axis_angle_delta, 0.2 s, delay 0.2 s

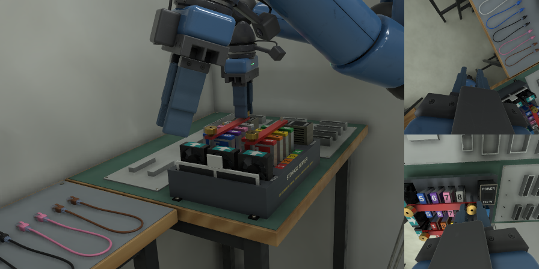R 474 48 129, 0 0 -100, 14 -99 0, 25. L 322 504 237, 22 26 -94, 77 -64 -1, 25. Base. Camera 48 850 352, 54 -79 -29, -84 -55 -7

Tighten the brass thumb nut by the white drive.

right position: -0.1 0.0 0.0; rotation: 0.00 0.00 -1.00 51.5; gripper: 1.9
left position: 0.0 0.0 0.0
base: 0.0 0.0 0.0
